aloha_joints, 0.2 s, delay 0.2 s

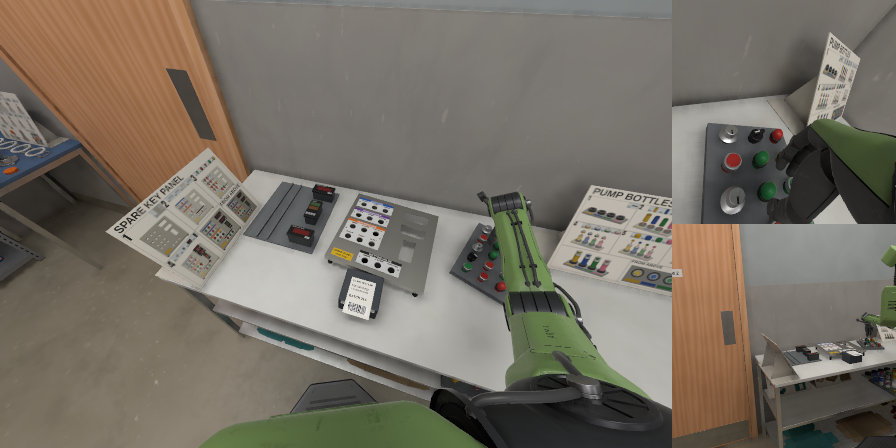R joints 29 40 62 -83 69, 508 -593 113, -1 0 -100, 6 -100 0, 35, tips 15 22 124, 24 72 125, 6 72 125, -10 40 66. Torso joints 830. Base. Camera 127 -8 721, 64 -7 -76, -10 -99 0
[0.504, 0.699, 1.088, -1.453, 1.198, 0.36, 0.015, 0.022, 0.124, 0.024, 0.072, 0.125, 0.006, 0.072, 0.125, -0.010, 0.040, 0.066, 0.830, 0.000, 0.000, 0.000]

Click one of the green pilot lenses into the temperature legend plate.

[0.503, 0.698, 0.946, -1.303, 1.197, 0.36, 0.014, 0.022, 0.124, 0.024, 0.072, 0.125, 0.006, 0.072, 0.125, -0.010, 0.040, 0.066, 0.830, 0.000, 0.000, 0.000]
